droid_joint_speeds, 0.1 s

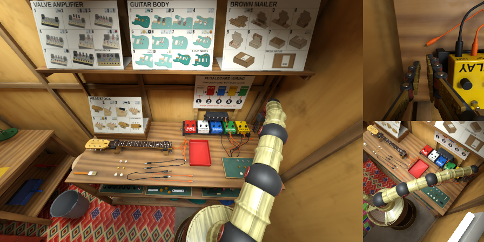R joints 39 66 7 34 0 72 -31, 686 -536 85, 0 0 -100, 14 99 0, 12. Torso joints 246. Base. Camera 61 175 901, 70 -7 -71, -11 -99 0

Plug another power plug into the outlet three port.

[-0.01, 0.22, 0.00, -0.11, 0.00, -0.11, 0.01, 0.91, 0.000, 0.000, 0.000, 0.00]
